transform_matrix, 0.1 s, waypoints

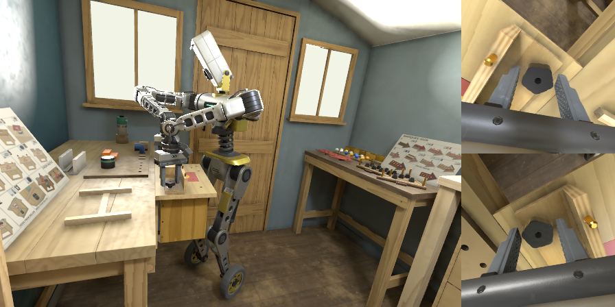R 344 -48 917, -1 0 -100, -72 69 0, 47. L 486 204 917, 0 0 -100, 100 -9 0, 47. Base. Camera 940 885 1251, -73 -63 -25, -67 74 10
right matrix: -0.694 -0.720 -0.006 0.344 -0.720 0.694 -0.002 -0.048 0.005 0.003 -1.000 0.917; gripper: 0.047
left matrix: 0.093 0.996 0.002 0.486 0.996 -0.093 -0.001 0.204 0.000 0.002 -1.000 0.917; gripper: 0.047
base: 0.000 0.000 0.000

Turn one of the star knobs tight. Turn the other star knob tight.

right matrix: -0.342 -0.940 -0.005 0.344 -0.940 0.342 -0.004 -0.048 0.006 0.003 -1.000 0.917
left matrix: -0.312 0.950 0.000 0.486 0.950 0.312 0.000 0.204 0.000 0.000 -1.000 0.917
